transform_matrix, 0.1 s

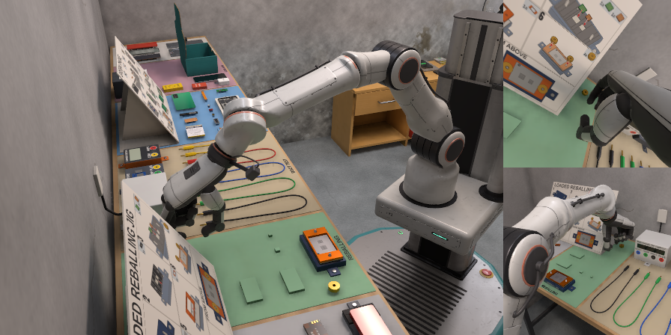R 801 -213 51, 1 0 -100, 86 -50 1, 17, tips 24 39 155, 25 94 157, 9 62 105, -14 57 94, -30 56 84. Base. Camera 1254 452 721, -59 -61 -53, -70 71 -4
matrix: 0.504 0.864 0.013 0.801 0.864 -0.504 0.000 -0.213 0.007 0.012 -1.000 0.051; gripper: 0.017; thumb: 0.024 0.039 0.155; index: 0.025 0.094 0.157; middle: 0.009 0.062 0.105; ring: -0.014 0.057 0.094; little: -0.030 0.056 0.084
base: 0.000 0.000 0.000

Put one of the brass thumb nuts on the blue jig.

matrix: 0.503 0.864 0.034 0.842 0.864 -0.503 -0.015 -0.236 0.004 0.037 -0.999 0.044; index: 0.025 0.094 0.156; middle: 0.009 0.062 0.106
